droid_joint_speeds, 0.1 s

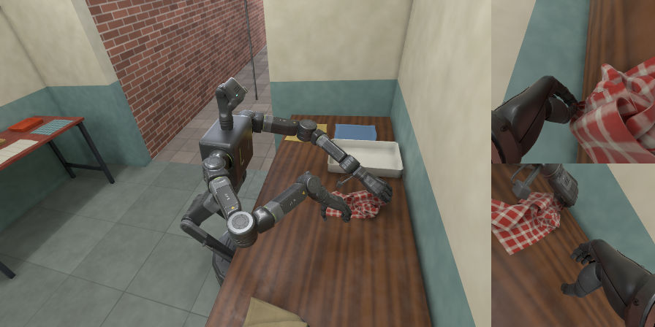R joints 85 54 -80 110 59 -67 39, 527 -204 122, 3 -8 -100, 94 34 0, 59, tips 15 10 124, 21 84 126, 4 84 125, -12 85 122, -27 86 109. L joints 83 10 -92 54 42 -26 8, 736 -5 64, 59 14 -80, -52 82 -24, 0, tips 11 -44 122, 17 -57 125, 4 -56 126, -13 -50 122, -28 -52 109. Torso joints 252. Base. Camera 525 -1006 986, -33 75 -58, 94 31 -13

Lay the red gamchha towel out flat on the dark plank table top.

[0.00, 0.00, 0.00, 0.00, 0.00, 0.00, 0.00, 0.39, 0.000, 0.000, 0.000, 0.000, 0.000, 0.000, 0.000, 0.000, 0.000, 0.000, 0.000, 0.000, 0.000, 0.000, 0.000, -0.03, -0.01, 0.02, -0.03, -0.02, 0.01, -0.01, 1.00, 0.000, 0.000, 0.000, 0.000, 0.000, 0.000, 0.000, 0.000, 0.000, 0.000, 0.000, 0.000, 0.000, 0.000, 0.000, -0.001, 0.000, 0.000, 0.00]
